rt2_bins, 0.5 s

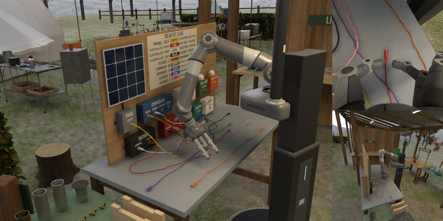R 275 305 53, -21 -38 -90, -95 30 10, 21, tips 0 -23 158, 30 123 158, 0 21 160, -30 125 157. Base. Camera -923 1365 851, 78 -53 -33, -57 -82 -4

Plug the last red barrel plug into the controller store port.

0 128 128 121 128 128 128 221 128 128 128 128 128 128 128 128 128 128 128 128 128 128 128
